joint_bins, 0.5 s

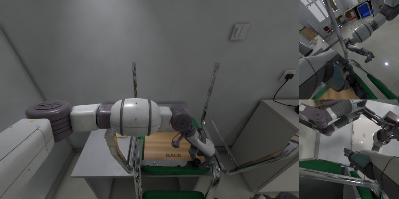R joints 10 22 23 97 111 -100 -154, 441 -319 697, 62 69 -37, -61 72 33, 0, tips 83 118 98, 33 101 130, 7 105 137. L joints 102 18 -93 103 88 -51 -25, 532 -219 838, 0 0 -100, 27 96 0, 1, tips 5 -44 153, 38 -75 155, 9 -55 87. Torso joints 432. Base. Head 0 35. Camera 225 1 1402, 81 0 -58, 0 -100 0

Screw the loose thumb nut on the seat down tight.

128 128 128 128 128 128 128 0 128 128 128 128 128 128 128 128 128 128 128 128 128 128 128 128 24 124 148 130 128 109 132 128 128 128 128 128 128 128 128 128
